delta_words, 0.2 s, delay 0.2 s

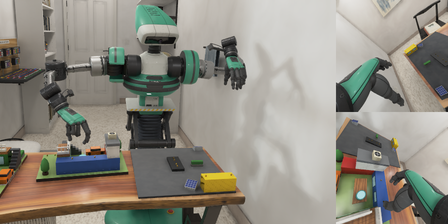R -349 426 1119, 2 100 1, 95 -2 -31, 58, tips 15 10 125, 24 83 126, 6 83 125, -10 40 66, -22 39 59. L 308 211 1375, -1 100 0, -18 0 98, 96, tips 15 12 123, 21 -106 124, 4 -106 125, -13 -107 122, -28 -104 102. Base. Camera 1336, 1 25 97, 100 -5 0

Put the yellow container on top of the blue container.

R right 36 down 9 near 43 cw 18 close 1t500500500i500501500m500500500r500500500l501500499 L right 0 B500500500
